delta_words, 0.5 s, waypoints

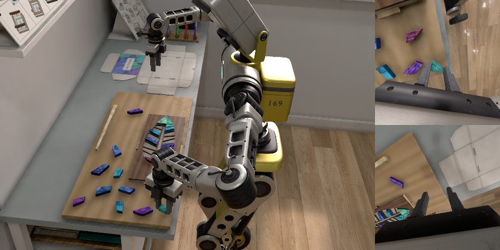R -111 927 1668, 0 100 0, 34 0 94, 45. L -42 1035 931, 0 100 -1, 84 0 -55, 31. Base. Camera 1097, 2 60 80, 100 -3 0

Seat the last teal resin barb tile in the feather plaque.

R right 0 L left 11 up 21 away 110 cw 36 close 3 B500500500
